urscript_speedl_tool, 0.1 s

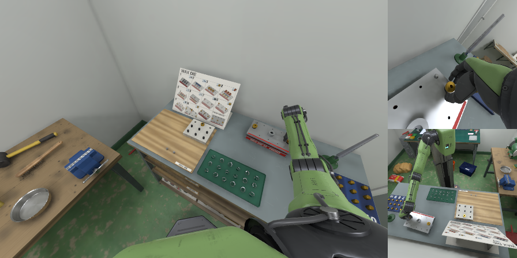R 545 603 415, -2 100 2, 95 3 -32, 36, tips 15 21 125, 24 72 126, 6 72 125, -10 40 66. Base. Camera 675, 0 77 64, 100 0 0

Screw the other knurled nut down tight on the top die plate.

speedl(in_tool([0.008, 0.005, 0.008, -0.13, -0.09, -0.61]), a=5)
rq_move(160)
set_thumb([0.000, 0.000, 0.000])
set_index([0.000, 0.000, 0.000])
set_middle([0.000, 0.000, 0.000])
set_ring([0.000, 0.000, 0.000])
set_base([0.000, 0.000, 0.00])
